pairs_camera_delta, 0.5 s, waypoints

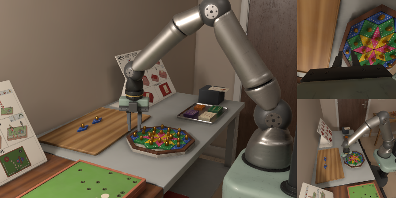R -55 111 1291, -1 96 29, 100 3 -7, 26. Camera 526, 1 -96 -28

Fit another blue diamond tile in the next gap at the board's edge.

position x=-113 y=-47 z=+119 rotation rx=+4.4 ry=-32.8 rz=-7.8
